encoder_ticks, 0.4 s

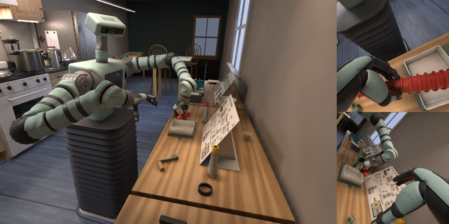R joints 8 74 16 122 137 -67 -11, 395 -264 309, 18 44 -88, 46 75 47, 81, tips 13 -10 103, 18 89 104, 3 90 105. L joints 104 34 -102 80 -89 96 52, 477 91 157, 31 31 -90, 88 26 39, 19, tips 5 -23 103, 21 -53 105, 6 -56 105. Torso joints 266. Base. Camera 672 -934 598, -24 89 -37, 96 27 2
2144,2886,2230,3435,3604,1283,1918,81,13,-10,103,18,89,104,3,90,105,3234,2437,887,2963,1037,3137,2638,19,5,-23,103,21,-53,105,6,-56,105,266,0,0,2048

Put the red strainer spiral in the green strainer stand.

2144,2886,2231,3434,3605,1283,1917,81,13,-10,103,18,89,104,3,90,105,3239,2465,878,2965,1036,3147,2608,4,14,-49,94,18,-40,100,4,-41,99,266,0,0,2048
